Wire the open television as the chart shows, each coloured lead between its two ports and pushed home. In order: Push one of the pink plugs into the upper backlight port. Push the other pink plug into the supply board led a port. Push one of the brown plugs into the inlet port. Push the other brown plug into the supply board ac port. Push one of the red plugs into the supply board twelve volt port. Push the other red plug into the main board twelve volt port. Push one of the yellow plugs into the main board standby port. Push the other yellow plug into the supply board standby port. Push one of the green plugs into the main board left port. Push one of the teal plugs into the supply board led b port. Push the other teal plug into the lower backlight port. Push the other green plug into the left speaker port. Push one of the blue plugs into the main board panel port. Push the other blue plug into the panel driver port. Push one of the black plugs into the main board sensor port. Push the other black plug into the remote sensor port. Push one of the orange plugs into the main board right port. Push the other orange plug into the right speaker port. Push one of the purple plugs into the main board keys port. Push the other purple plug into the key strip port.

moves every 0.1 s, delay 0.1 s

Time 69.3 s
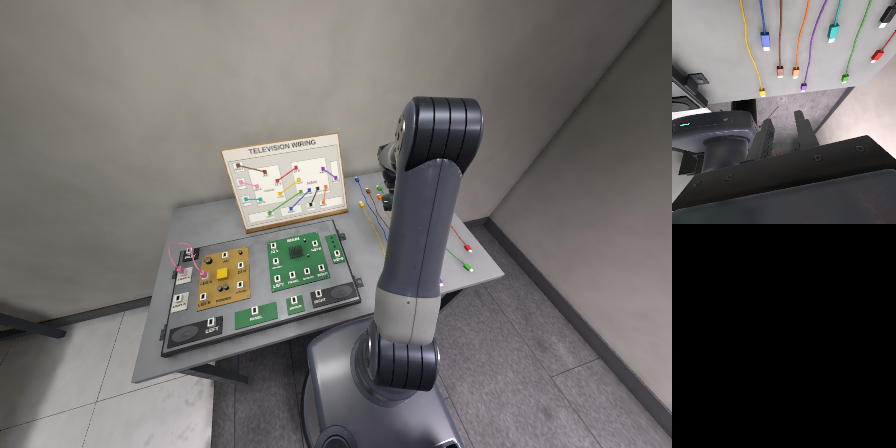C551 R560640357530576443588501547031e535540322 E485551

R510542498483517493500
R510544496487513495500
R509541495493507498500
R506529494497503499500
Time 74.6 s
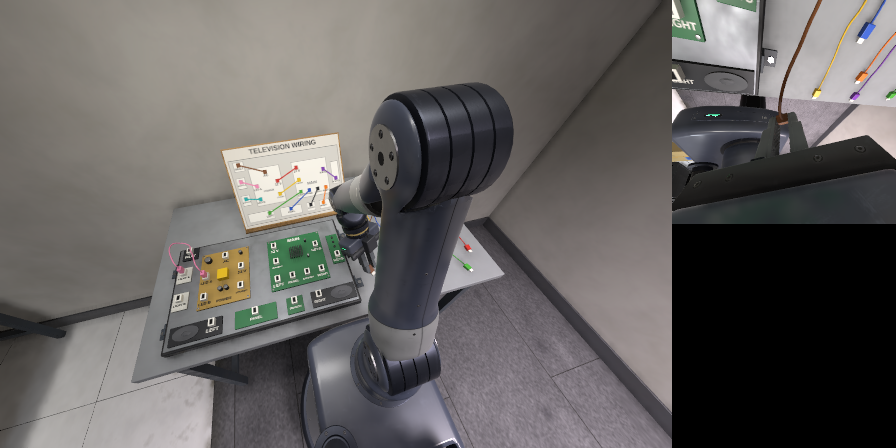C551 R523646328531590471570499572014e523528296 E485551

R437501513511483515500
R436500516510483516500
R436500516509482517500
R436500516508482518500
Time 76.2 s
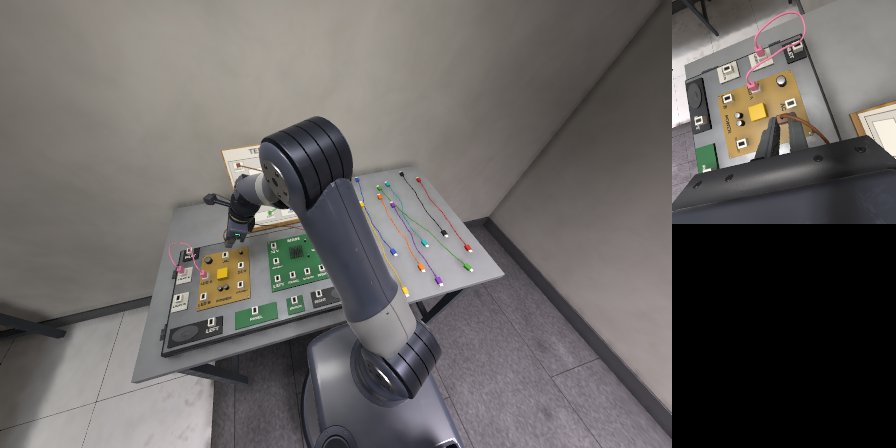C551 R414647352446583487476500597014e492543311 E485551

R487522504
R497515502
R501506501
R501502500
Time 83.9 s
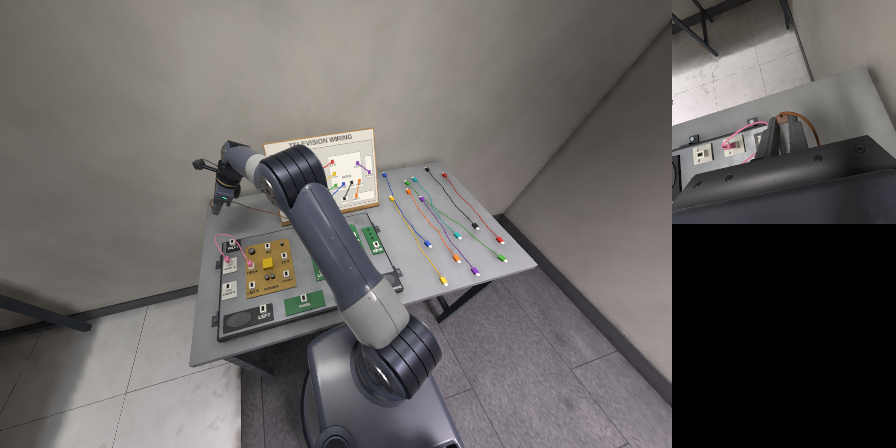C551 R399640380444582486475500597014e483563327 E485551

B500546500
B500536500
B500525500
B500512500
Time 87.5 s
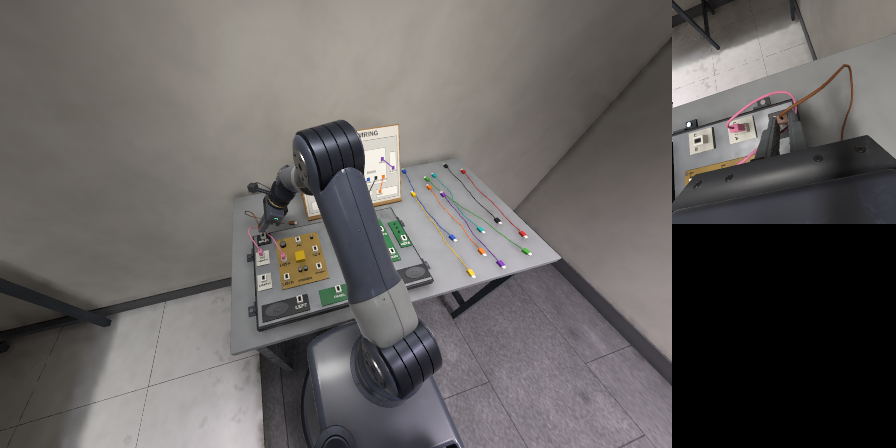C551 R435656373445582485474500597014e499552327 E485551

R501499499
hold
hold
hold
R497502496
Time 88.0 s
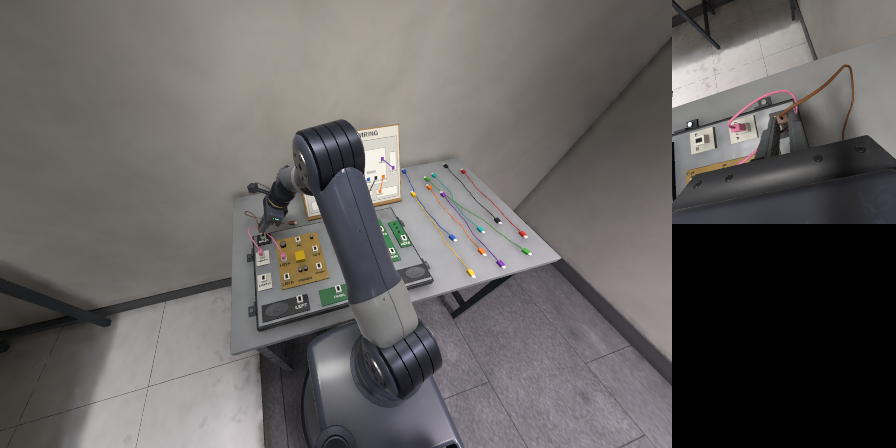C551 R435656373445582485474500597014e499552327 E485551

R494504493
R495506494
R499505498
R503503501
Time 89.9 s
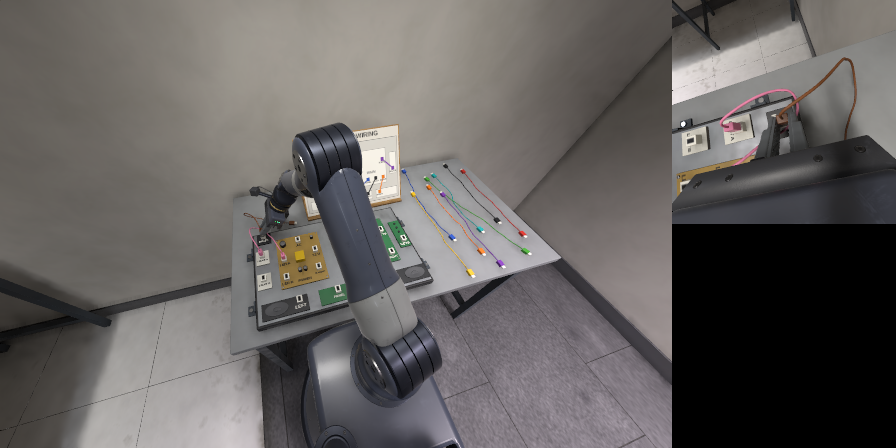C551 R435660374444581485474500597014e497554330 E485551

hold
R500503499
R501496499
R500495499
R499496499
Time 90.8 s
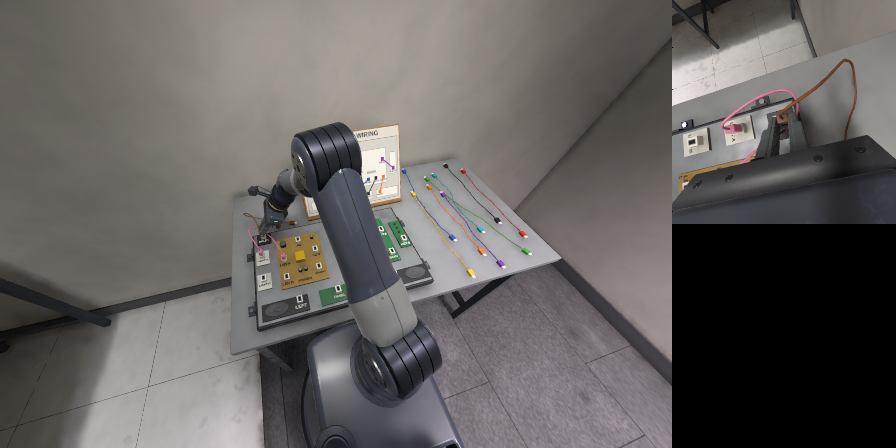C551 R434659373445582485474500597014e498553328 E485551

hold
R501510499
hold
hold
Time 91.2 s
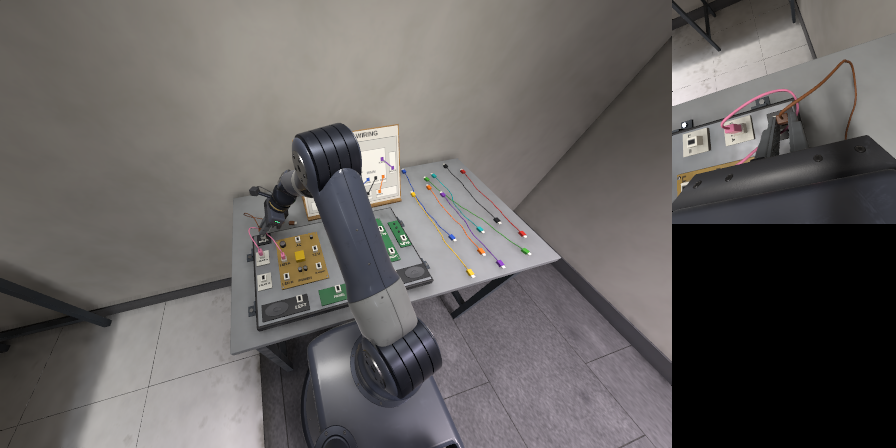C551 R434659373443581485474500597014e497554330 E485551

R501502499
R502496500
R503495500
R504497499
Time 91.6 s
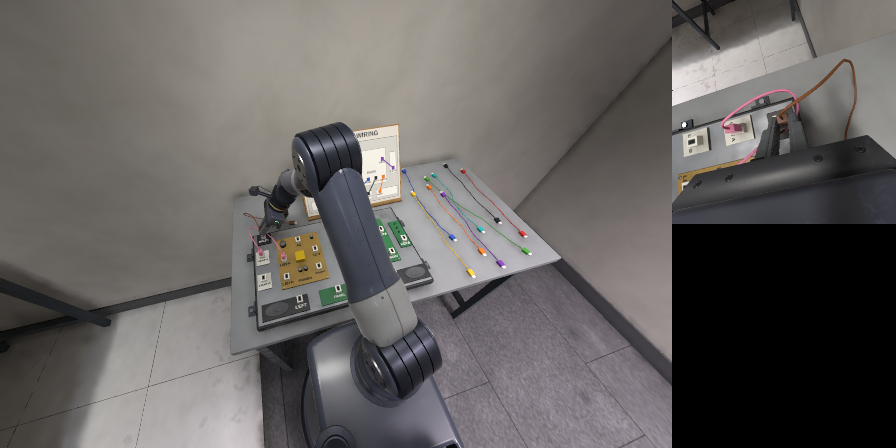C551 R435659373444582485474500597014e498553328 E485551

R503501499
R502503500
R501506500
R501508499
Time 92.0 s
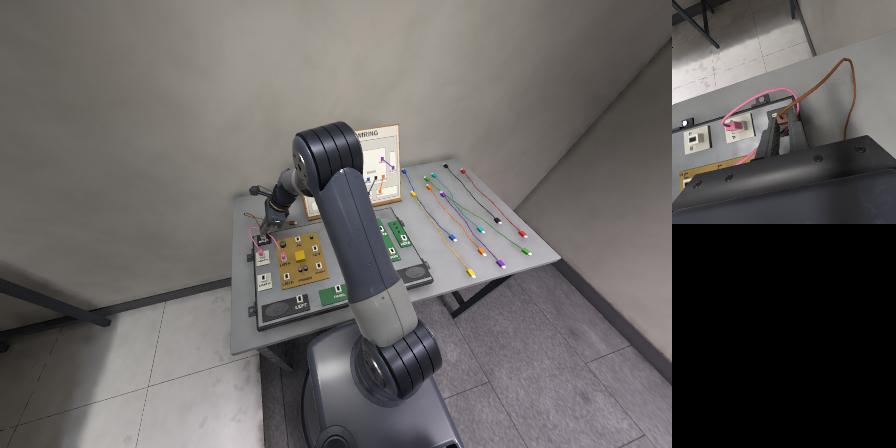C551 R435659373445582485474500597014e498553329 E485551

hold
hold
R501506499
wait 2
R500505499
R500504499
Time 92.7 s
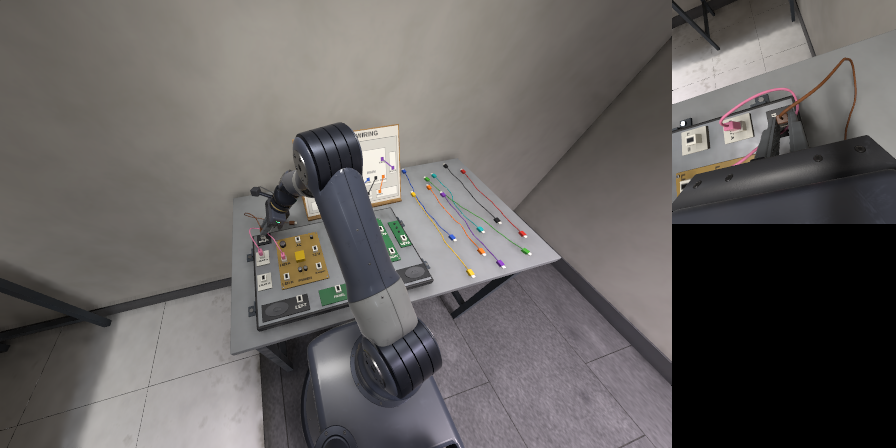C551 R435660373443581485474500597014e498554329 E485551

R499507499
R499510499
R498510499
hold
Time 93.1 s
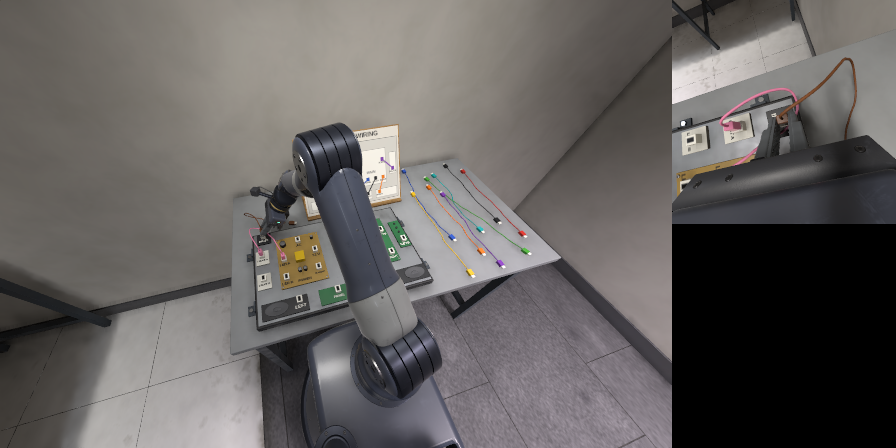C551 R435660374444581485474500597014e498554330 E485551

hold
hold
R499509499
R499511499
R498513499
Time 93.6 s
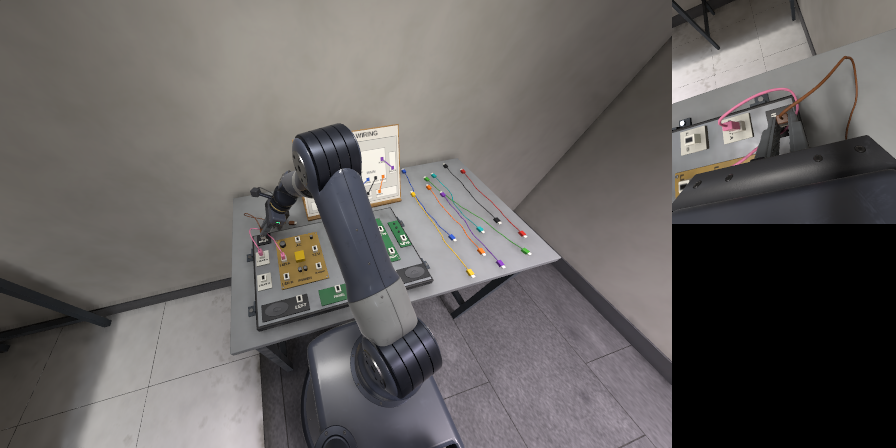C551 R435661374444581485474500597014e497554330 E485551

R498515499
R498512499
R498511499
R499506499
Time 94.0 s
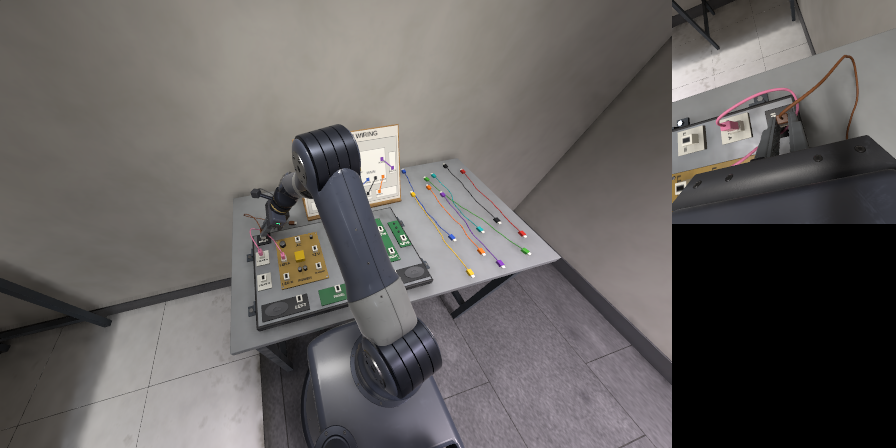C551 R435662374443581485474500596014e497555331 E485551

R501500500
R501499500
hold
hold
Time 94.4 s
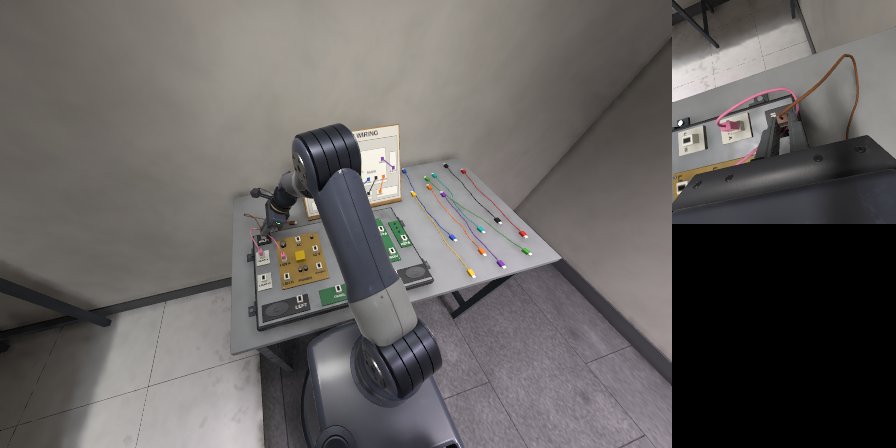C551 R435661373445582485474500597014e498554330 E485551

R501499500500501500512
hold
hold
R501499499
R504493500
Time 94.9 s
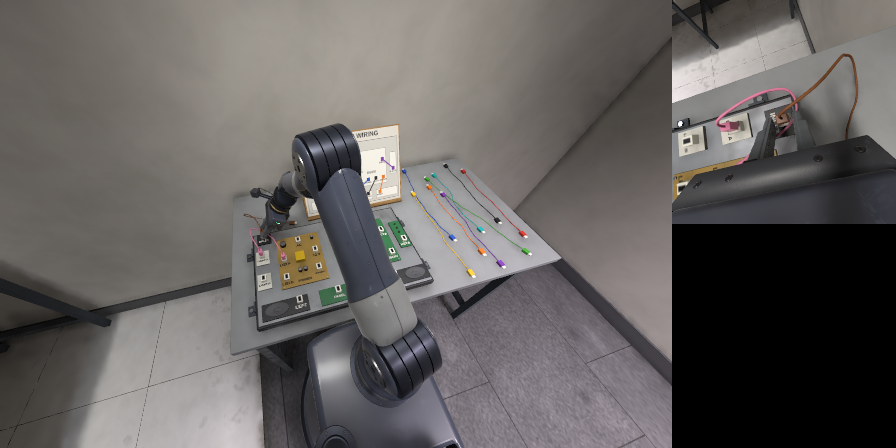C551 R435661373445582485475500597026e498554329 E485551

R510482502
R516473503502500494505
R518469503505500483500
R515472506507500475500
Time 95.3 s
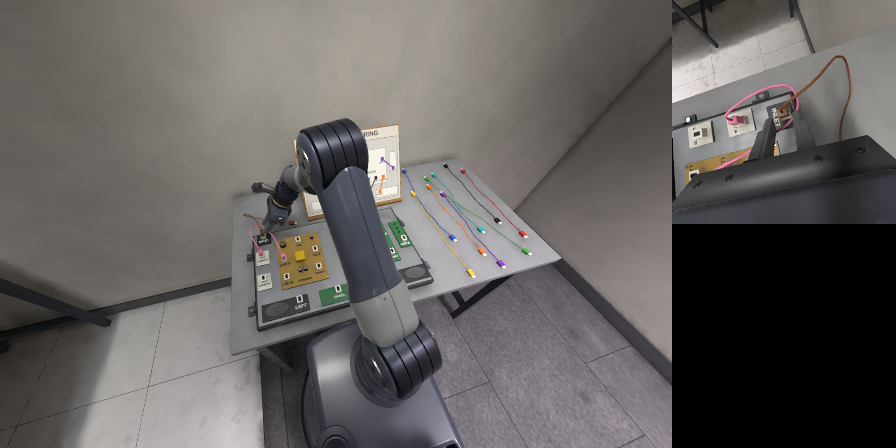C551 R439655374447584486475500597028e500550326 E485551

R509478512507501472500
R504486518507501471500
R500494523508501471500
R499500525508501471500
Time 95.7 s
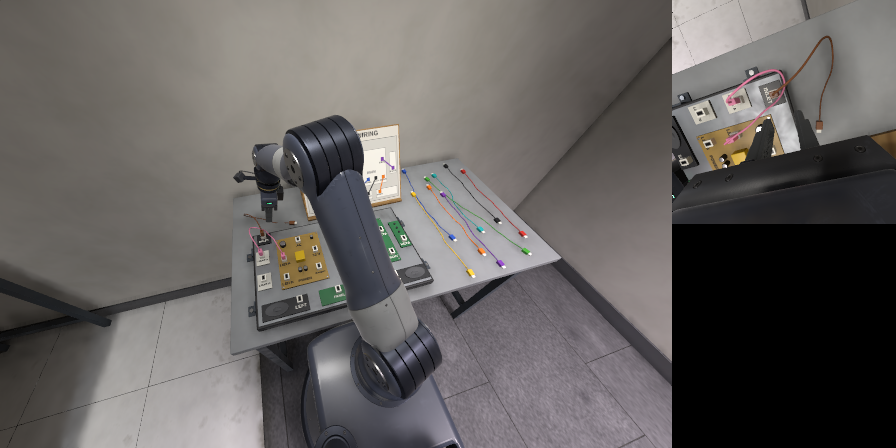C551 R443645379484599496476500597031e496548321 E485551

R498503525507501472500
R498508522506501473500
R499514518506501474500
R500519513506500474500
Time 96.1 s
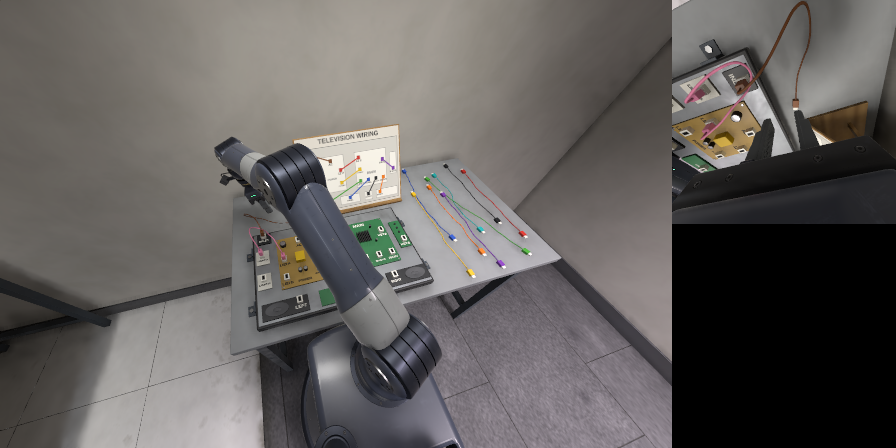C551 R442646390526596506478500598031e481564327 E485551

R501521509506500474500
R503523506505500478500
R505526504504500484500
R507524503503500490500
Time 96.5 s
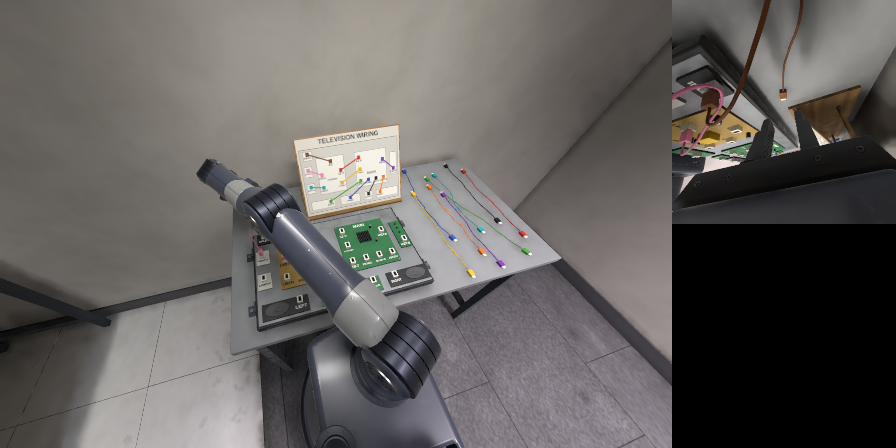C551 R442655395560579513479500598031e468590331 E485551

R506518502
R505509501500500499500
R503503499
hold
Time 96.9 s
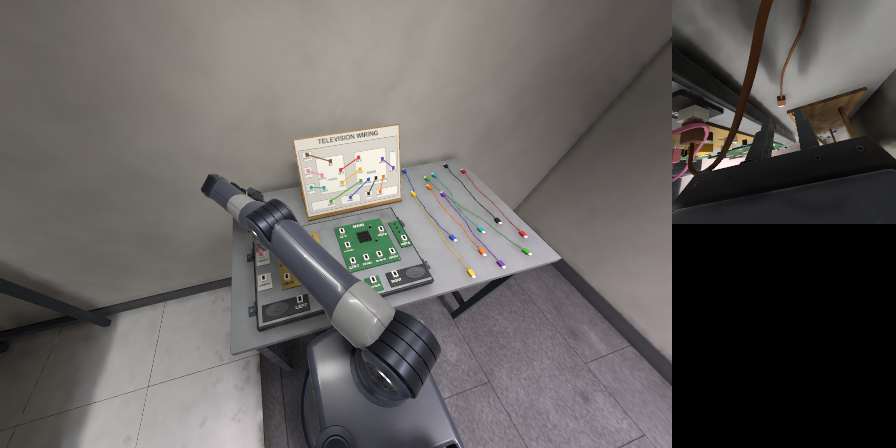C551 R444663396567573514479500598031e465600332 E485551

hold
R501499500
hold
hold
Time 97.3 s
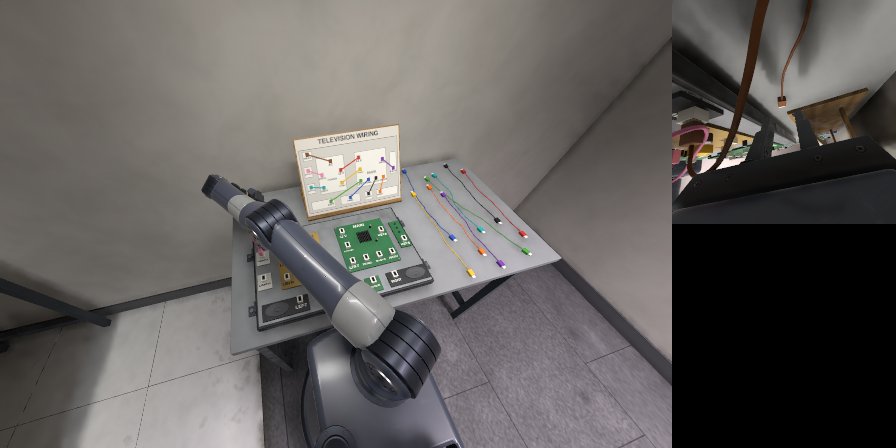C551 R444664396567573514479500598031e465600332 E485551

hold
R516501502500504501500
R529504504500508501500
R530513505500512501500
R522523502500512501500
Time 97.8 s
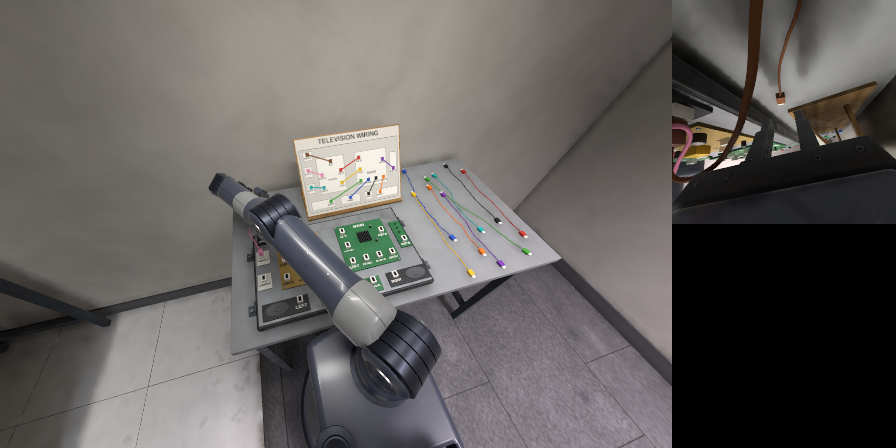C551 R451665397567574510485500599031e468596334 E485551

R514526501500509501500
R505521500
R501517499500501500500
R500511499
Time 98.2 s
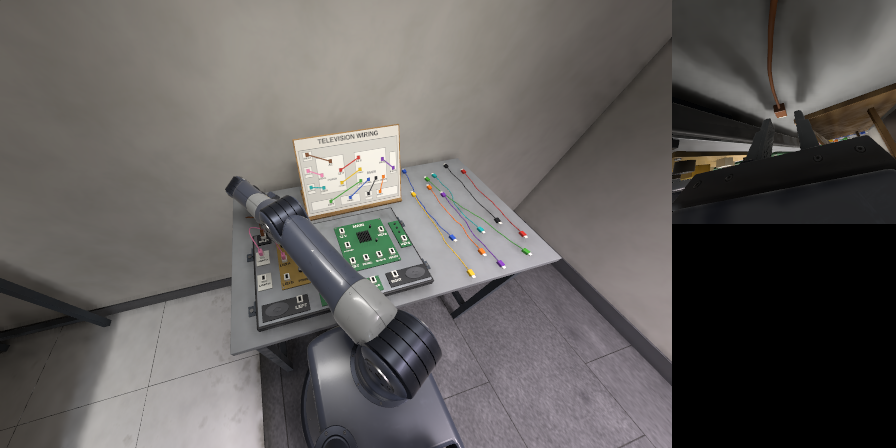C551 R457675398567574501498500600031e471603338 E485551

R501505499
R501502500
hold
R501502500500500501469
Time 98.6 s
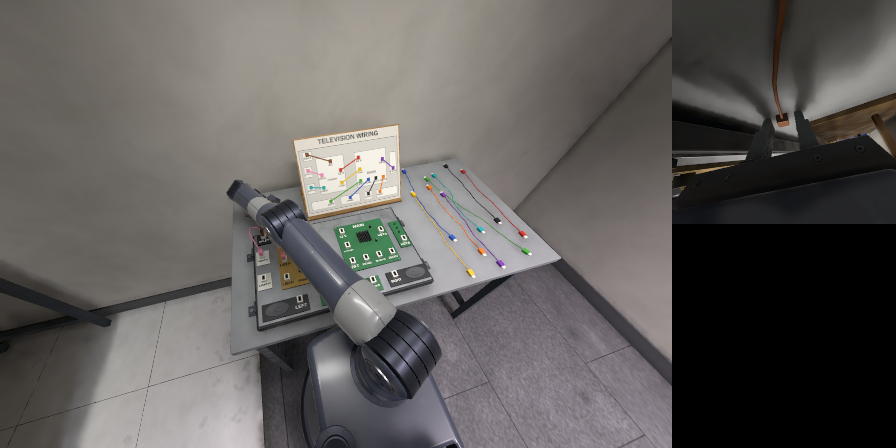C551 R456678398567574501498500600031e470606338 E485551

hold
hold
hold
hold
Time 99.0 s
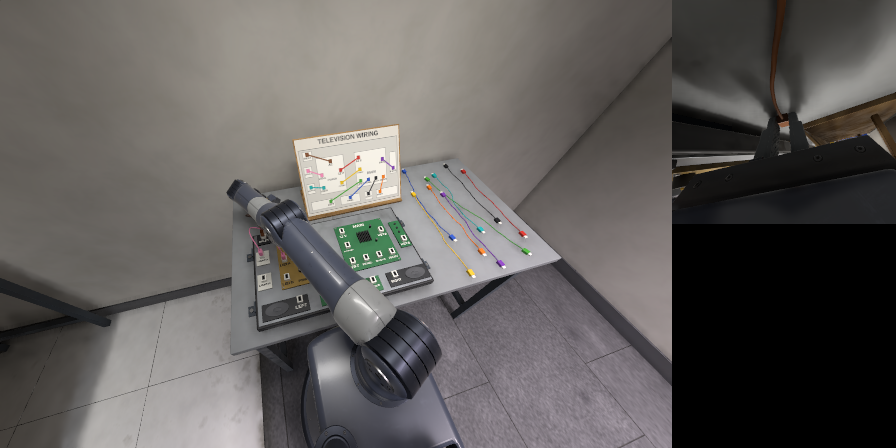C551 R456678398567574501499499600015e470606338 E485551

hold
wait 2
R502490498
R502477497499500501500
R502466496500499506500
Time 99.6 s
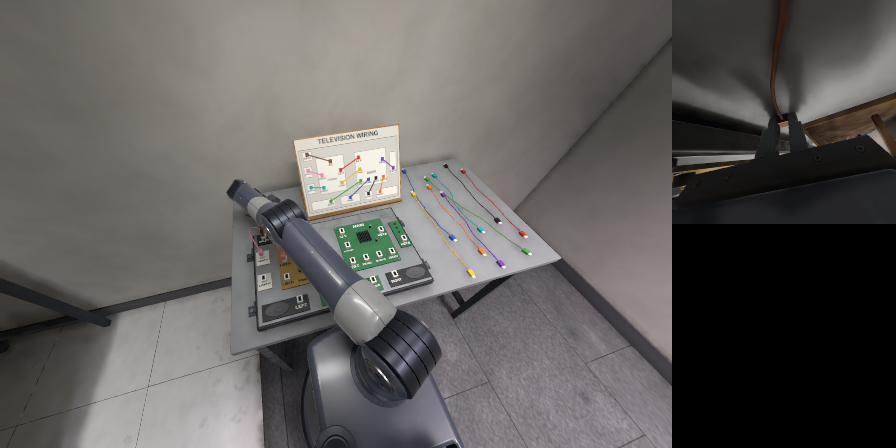C551 R456677398567574501499500600015e471605338 E485551

R504465494500498510500
R504465493499498515500
R503467492499497519500
R503464491499497523500
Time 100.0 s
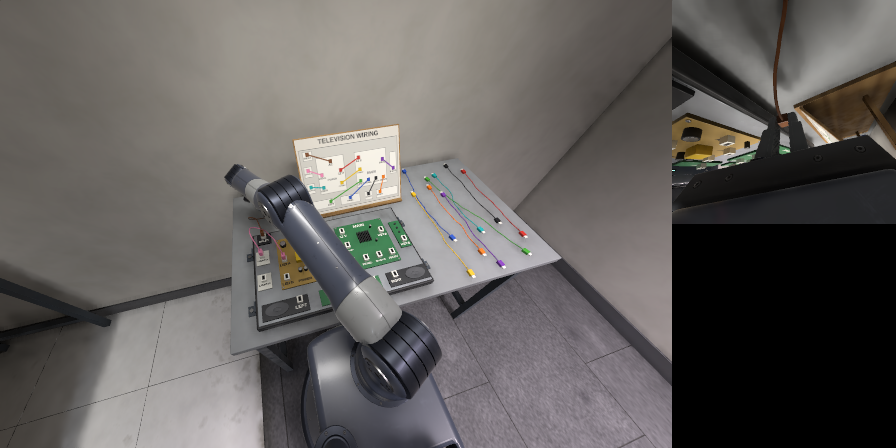C551 R457662396556583502496500600014e476582335 E485551

R503462490498496525500
R505461490497496526500
R505460488497496527500
R506462484497496527500
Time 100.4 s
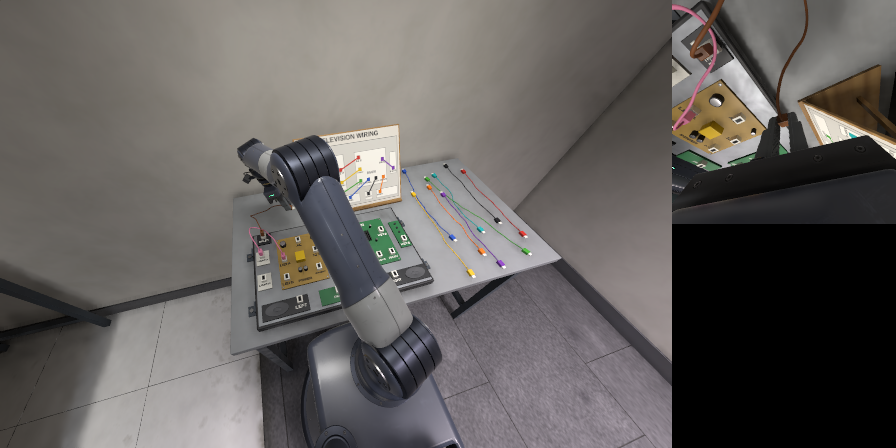C551 R458646392522598502490500599014e491556327 E485551

R507465480496496527500
R510474474495496526500
R512485469495496525500
R511502468495496526500
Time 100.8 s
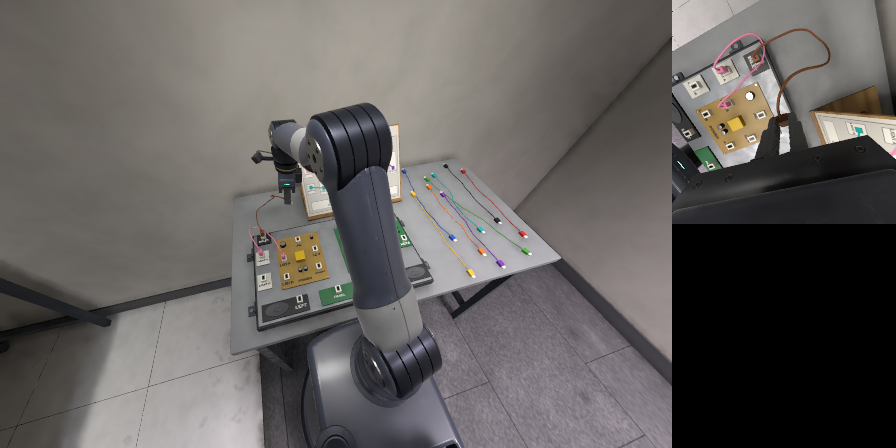C551 R461632383482598497484500599014e507540316 E485551

R510517470494495526500
R508529477494495526500
R505536485494496525500
R504541490495497519500
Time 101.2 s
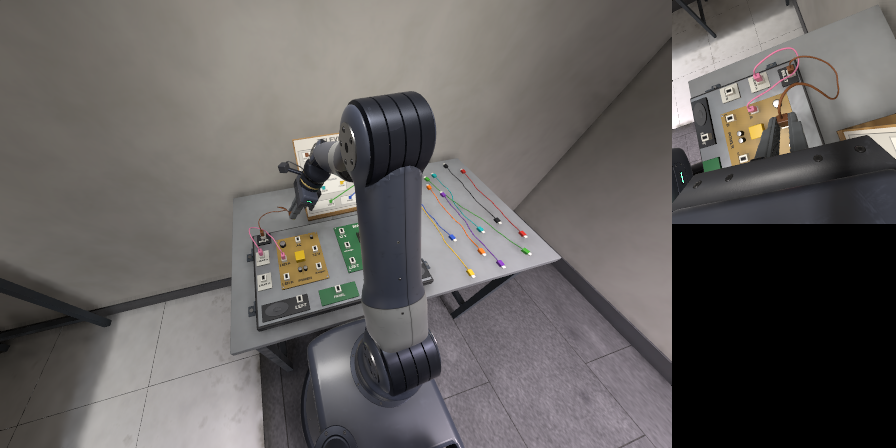C551 R465638371446583487477500597014e517537315 E485551

R502538494498498511500
R501528496
R501515497500500501500
R501506498
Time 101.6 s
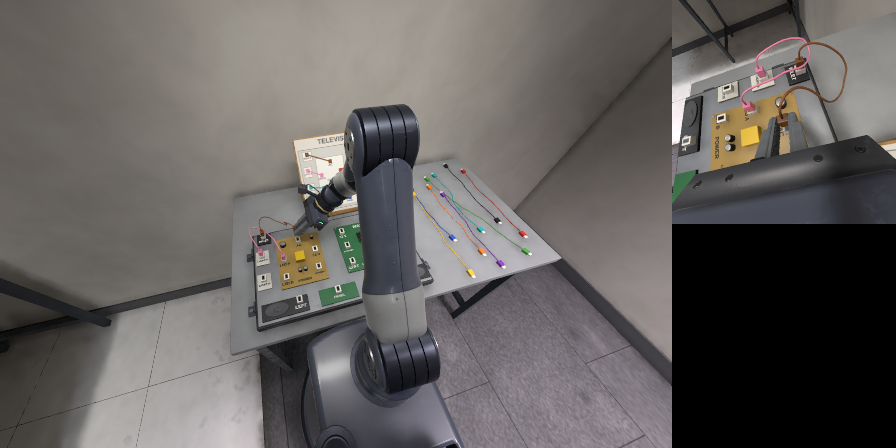C551 R467654368432571482474500597014e518546328 E485551

hold
hold
hold
R501503500
R501507501
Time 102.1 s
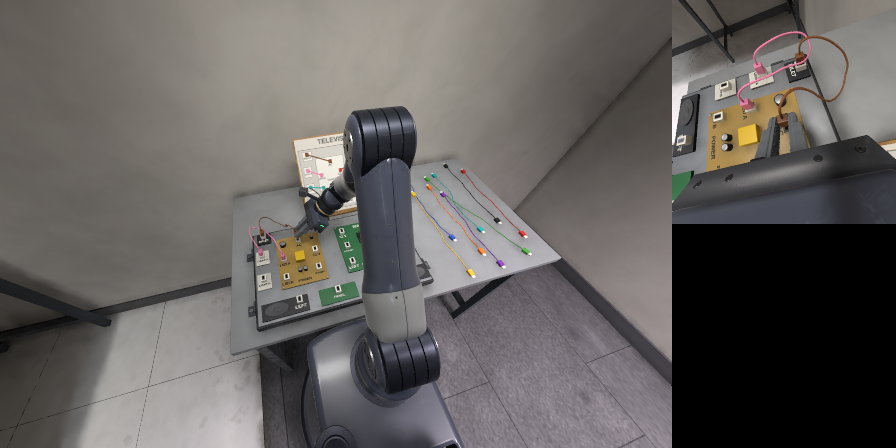C551 R467656368432571482474500597014e518547329 E485551

R501508500
R501507499
R501508499
R501508500
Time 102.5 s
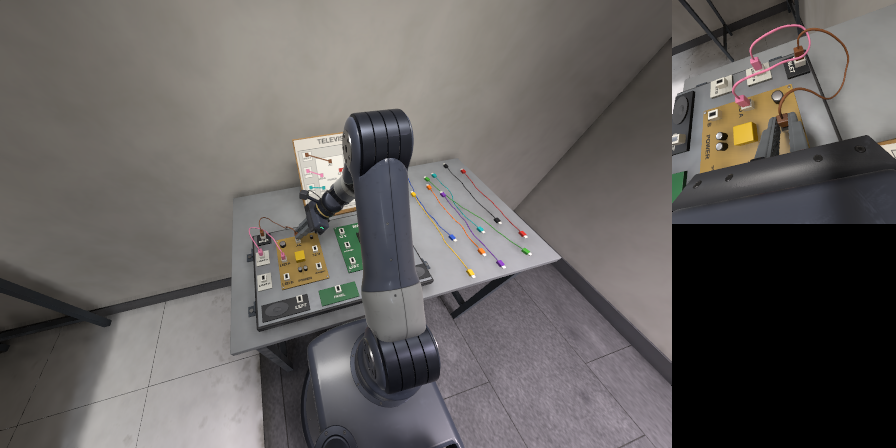C551 R467659368432571482474500597014e517549331 E485551

R501506500
hold
R501505499
hold
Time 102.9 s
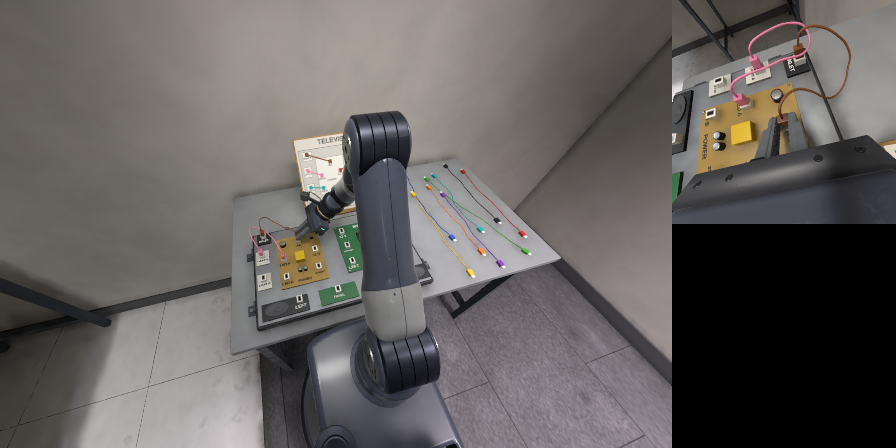C551 R467661369431570481474500597014e517550333 E485551

hold
R500507499
R499510499
R498511499
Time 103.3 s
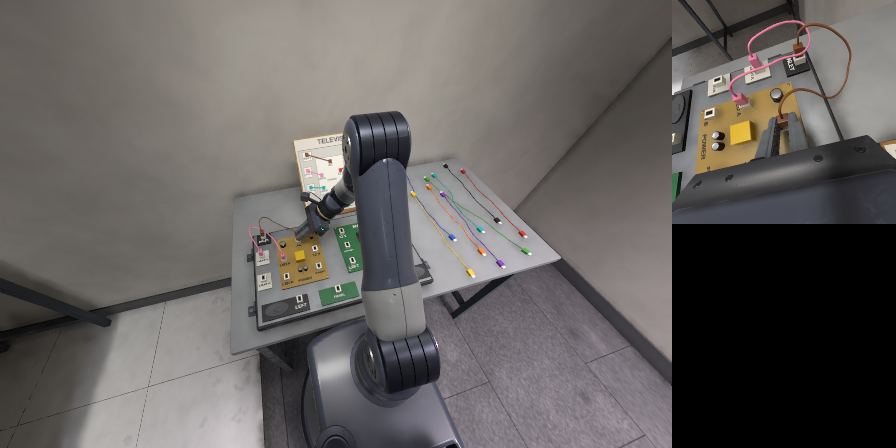C551 R467661368431570482474500597014e517550333 E485551

R497512499
R497513499
R498512499
R499507499
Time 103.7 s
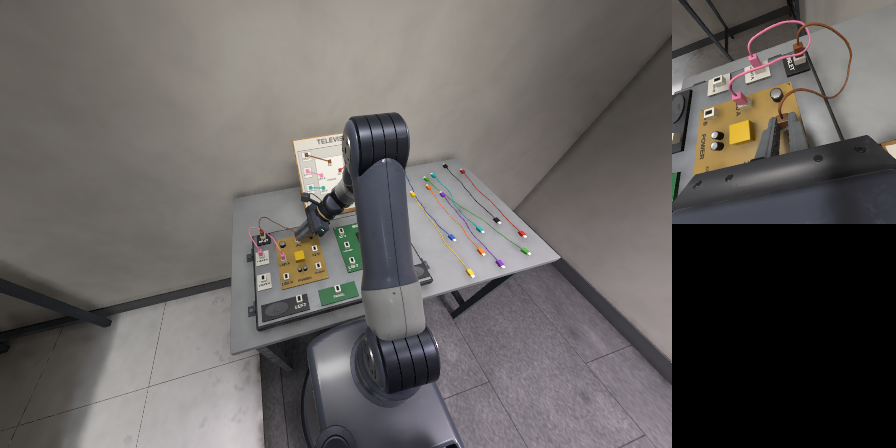C551 R466662369430569481474500597014e517551334 E485551

R500501499
R501500499
hold
hold
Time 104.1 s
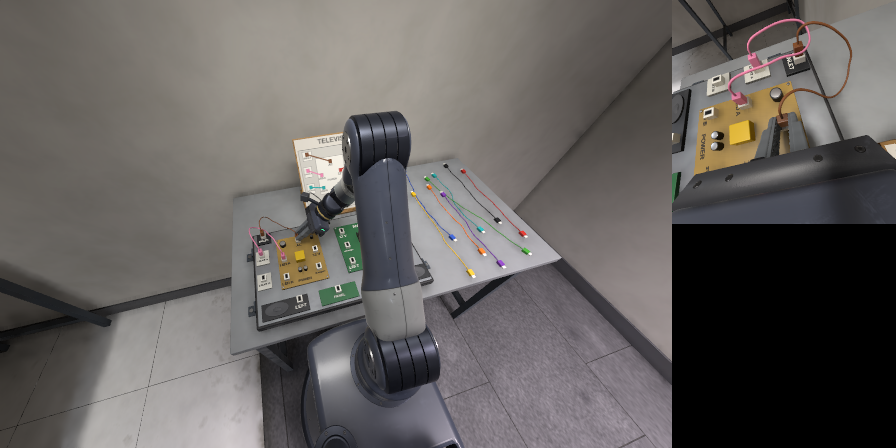C551 R467661368431570482474500597014e517550333 E485551

R501500499500500499512
hold
hold
hold
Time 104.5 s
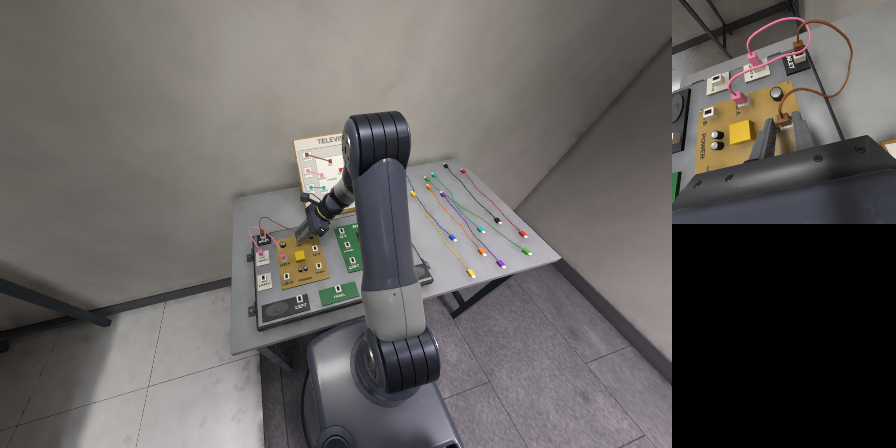C551 R467662368432571482474500597026e517550333 E485551

R504494501
R510486503
R517473504500500500505
R520461504
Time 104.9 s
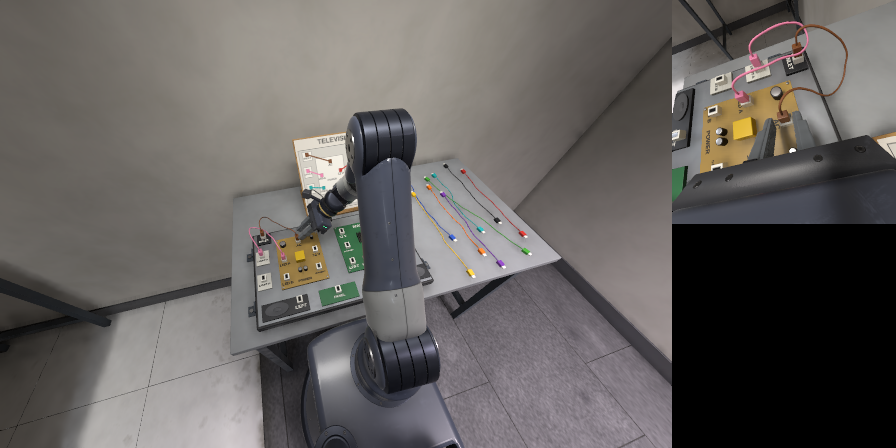C551 R470657369432571482474500597026e519548331 E485551

R518452504
R513448503
R507449501
R502454500
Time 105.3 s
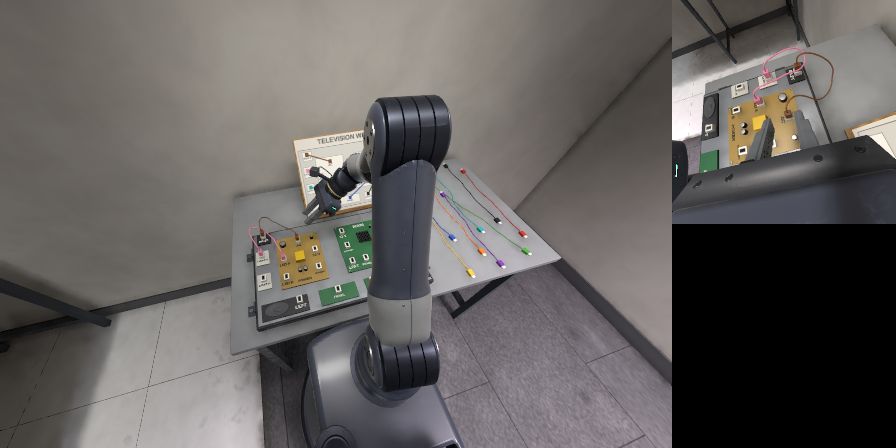C551 R477636371432571482474500597031e524539320 E485551

R501465500
R501479499
R500490499
R500496500
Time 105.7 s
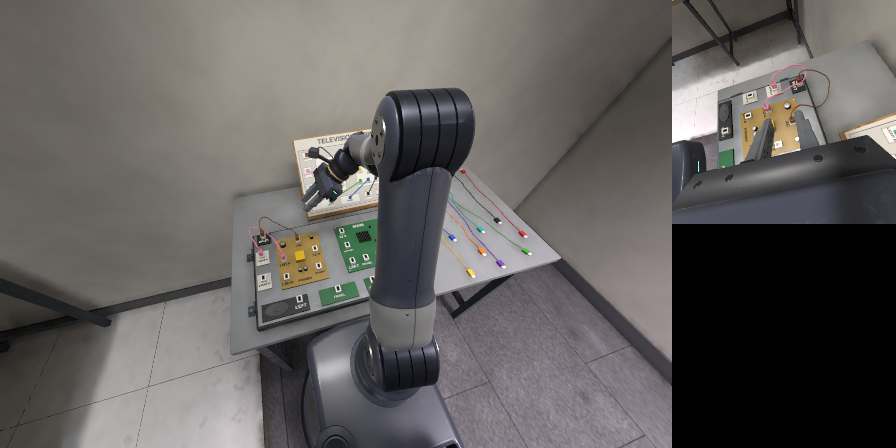C551 R477623371432571482474500597031e525534312 E485551

hold
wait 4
R500500499
hold
hold
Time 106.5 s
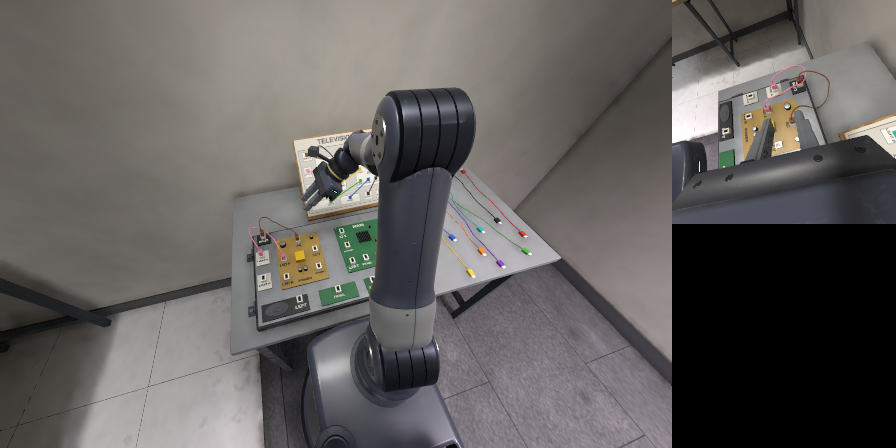C551 R477623371432571482474500597031e526534312 E485551

R501500499
hold
B500499500
B500493500
B500482500
B500468501
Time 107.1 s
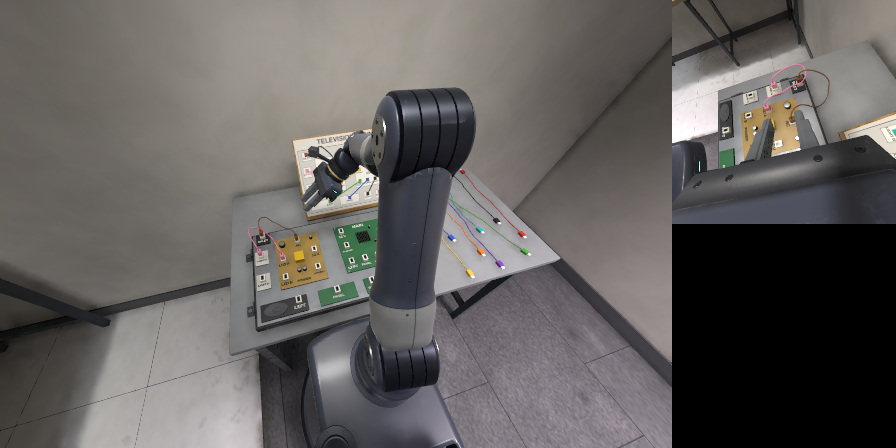C551 R477623371432571482474500597031e525534312 E485551

B500457501
B500449501
B501443500
B501439501
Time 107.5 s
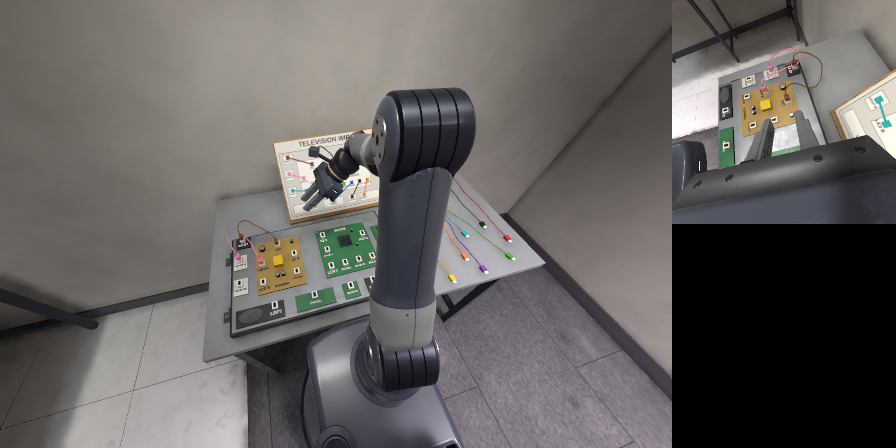C551 R477623371432571482474500597031e523534311 E485551

B500438501
B500441501
B500448500
B500456500
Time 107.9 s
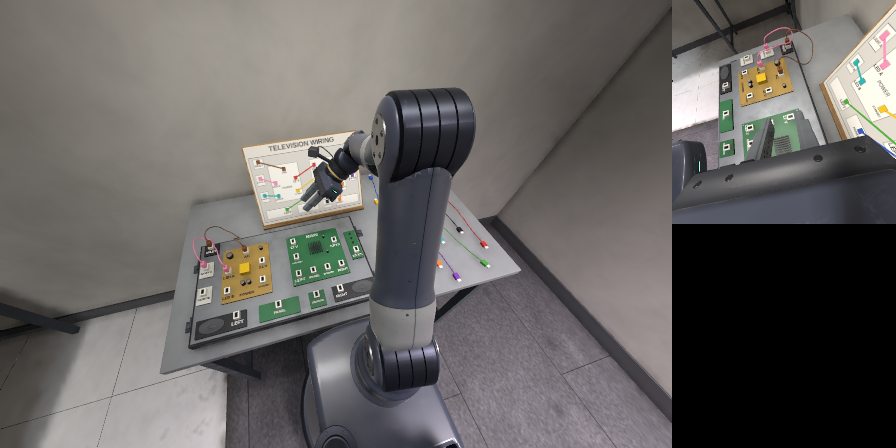C551 R477623371432571482474500597031e522534311 E485551

B500466501
B501477501
B500490500
hold
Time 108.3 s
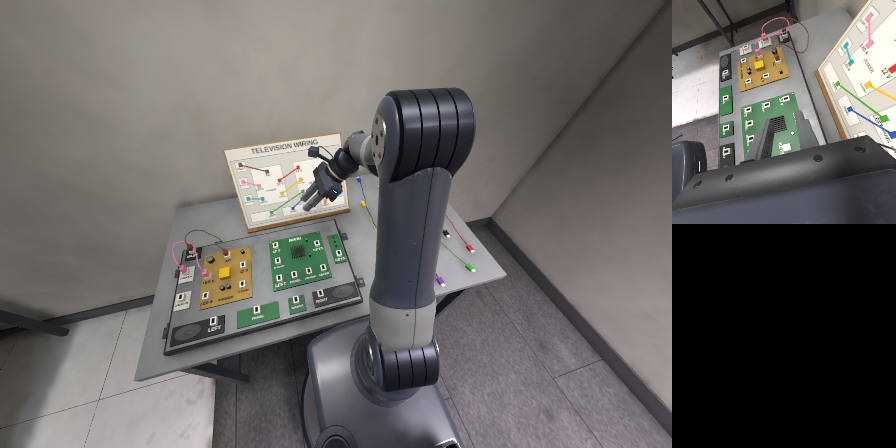C551 R477623371432571482474500597031e524534312 E485551

hold
hold
hold
R511495506500501500500
